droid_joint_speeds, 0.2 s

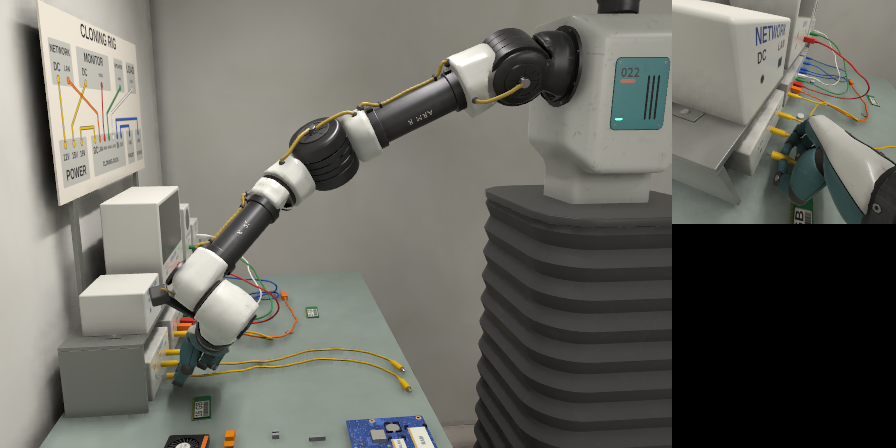R joints -27 65 49 -138 74 -16, 18 -744 20, -4 -46 -88, -100 -1 5, 0, tips 18 34 106, 19 55 108, 7 45 62, -10 43 56, -22 42 51. Torso joints 444. Base. Camera 879 -542 470, -97 8 -21, 8 100 0

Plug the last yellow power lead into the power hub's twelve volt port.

[0.17, -0.05, -0.19, -0.08, 0.00, -0.10, 1.00, 0.000, 0.000, 0.000, 0.000, 0.000, 0.000, 0.000, 0.000, 0.000, 0.000, 0.000, 0.000, 0.000, 0.000, 0.000, 0.000, 0.000, 0.000, 0.00]
